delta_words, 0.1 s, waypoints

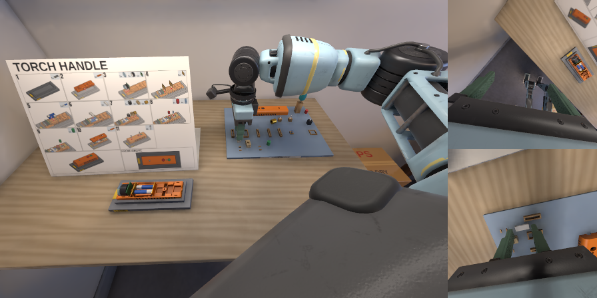R 50 370 408, 0 100 0, -5 0 100, 36. L -416 149 19, 0 100 0, 83 0 56, 110. Base. Head -34 48. Camera 414, 0 74 67, 100 0 0

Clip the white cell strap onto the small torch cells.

R down 3 tipaway 0 B500500500
